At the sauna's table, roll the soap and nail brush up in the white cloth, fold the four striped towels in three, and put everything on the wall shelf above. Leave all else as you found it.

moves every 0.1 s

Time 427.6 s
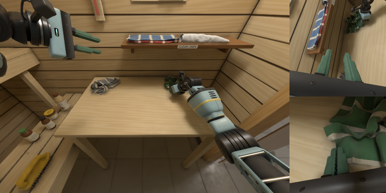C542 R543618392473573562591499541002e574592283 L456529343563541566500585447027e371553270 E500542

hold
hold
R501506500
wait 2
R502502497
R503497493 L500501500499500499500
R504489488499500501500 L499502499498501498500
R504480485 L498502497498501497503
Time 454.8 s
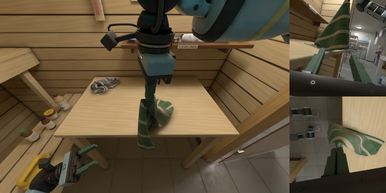C542 R498554300495600499481500598002e576510286 L446615283588467534536500407055e393617189 E500542

R479516491499504508500 L500524500
R477519492498504508500 L500524500
R475521494499504508500 L500523501
R473524495499504508500 L501522501501500500500
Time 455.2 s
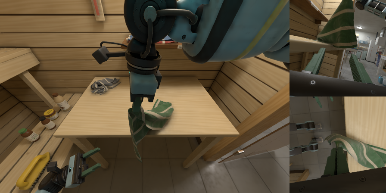C542 R488562296484599498487500599002e574514288 L446625283588466535537500407055e396620191 E500542

R473524495499504508500 L501520500
R478520497499503507500 L500516500500499500500
R484514498499502505500 L500511500
R492507500500501503500 L500506500
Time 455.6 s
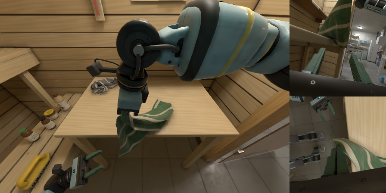C542 R479570295475597497491500600002e570520291 L447631283587466535537500407055e399622192 E500542

R497502500
R500500500
hold
hold
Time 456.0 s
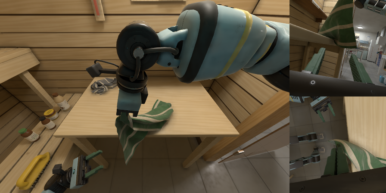C542 R479570295474597498491500600002e570520292 L447631283587466535537500407055e399622193 E500542

hold
hold
hold
hold
